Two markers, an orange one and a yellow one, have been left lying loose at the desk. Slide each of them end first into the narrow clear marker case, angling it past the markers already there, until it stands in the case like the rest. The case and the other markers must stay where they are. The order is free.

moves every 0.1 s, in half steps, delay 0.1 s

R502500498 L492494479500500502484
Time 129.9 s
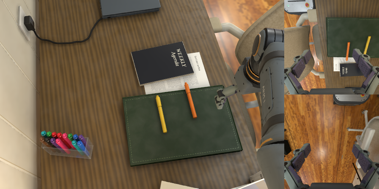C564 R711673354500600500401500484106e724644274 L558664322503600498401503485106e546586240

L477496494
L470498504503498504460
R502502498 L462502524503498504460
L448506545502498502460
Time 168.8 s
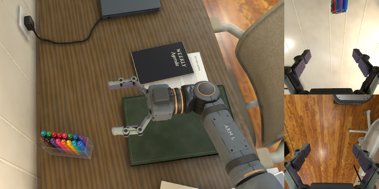C564 R711689354500600500401500484106e724660274 L475654315401498489511500401106e561634244

L502498491
hold
hold
hold
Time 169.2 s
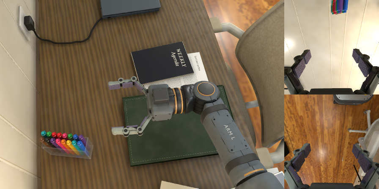C564 R711689354500600500401500484106e724660274 L475654315401498489511500401106e562634244

hold
hold
hold
hold
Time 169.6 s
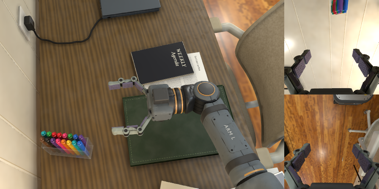C564 R711689354500600500401500484106e724660274 L475654315401498489511500401106e562634244

done
